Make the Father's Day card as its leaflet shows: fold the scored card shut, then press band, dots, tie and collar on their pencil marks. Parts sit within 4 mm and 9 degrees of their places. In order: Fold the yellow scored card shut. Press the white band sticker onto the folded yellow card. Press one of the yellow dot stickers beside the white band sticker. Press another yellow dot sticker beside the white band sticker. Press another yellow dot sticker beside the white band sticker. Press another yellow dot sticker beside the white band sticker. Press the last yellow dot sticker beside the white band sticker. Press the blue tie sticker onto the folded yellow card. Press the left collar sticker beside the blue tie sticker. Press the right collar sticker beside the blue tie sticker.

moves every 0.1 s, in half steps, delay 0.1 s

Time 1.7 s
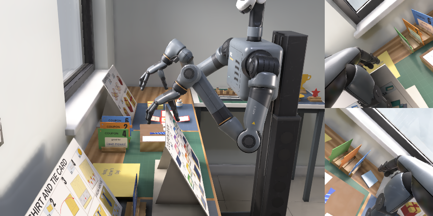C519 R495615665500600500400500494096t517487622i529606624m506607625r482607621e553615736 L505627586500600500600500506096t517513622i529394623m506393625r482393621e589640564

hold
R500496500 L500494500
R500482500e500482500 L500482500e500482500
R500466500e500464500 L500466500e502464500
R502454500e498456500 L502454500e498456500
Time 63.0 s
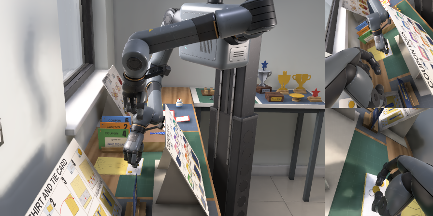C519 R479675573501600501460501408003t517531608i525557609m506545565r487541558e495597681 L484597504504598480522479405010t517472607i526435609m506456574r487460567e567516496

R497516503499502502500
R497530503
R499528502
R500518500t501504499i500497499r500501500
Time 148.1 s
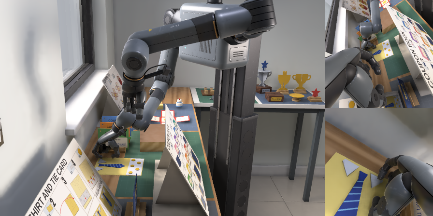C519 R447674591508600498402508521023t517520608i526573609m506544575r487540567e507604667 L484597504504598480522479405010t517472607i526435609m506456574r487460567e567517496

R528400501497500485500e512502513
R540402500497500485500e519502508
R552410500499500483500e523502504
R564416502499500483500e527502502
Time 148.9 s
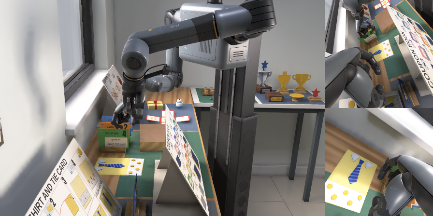C519 R472638593529595492407530520023t517520608i526573609m506544575r487540567e518604672 L484597504504598480522479405010t517472607i526435609m506456574r487460567e567517496

R558494503499498492500
R521498500501500496500
hold
hold
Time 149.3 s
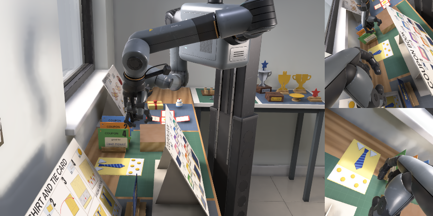C519 R483637593533594493408534520023t517520608i526573609m506544575r487540567e525604674 L484597504504598479522479405010t517472607i526435609m506456574r487460567e567517496

hold
R500500500
hold
hold
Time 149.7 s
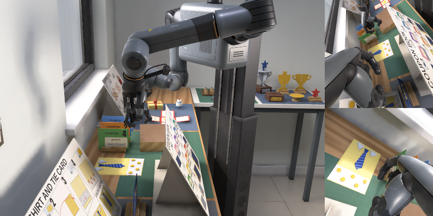C519 R482637593533594493408534520023t517520608i526573609m506544575r487540567e525604673 L484597504504598479522479405010t517472607i526435609m506456574r487460567e567517496

hold
hold
hold
hold
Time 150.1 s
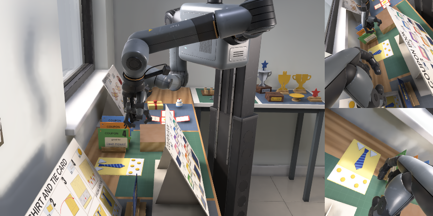C519 R482637593533594493408534520023t517520608i526573609m506544575r487540567e525604673 L484597504504598479522479405010t517472607i526435609m506456574r487460567e567517496

hold
hold
hold
hold
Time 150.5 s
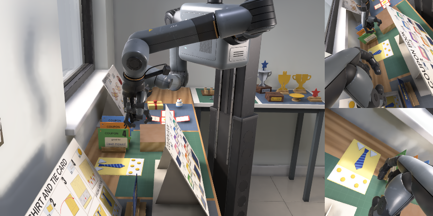C519 R482637593533594493408534520023t517520608i526573609m506544575r487540567e525604673 L484597504504598479522479405010t517472607i526435609m506456574r487460567e567517496

done
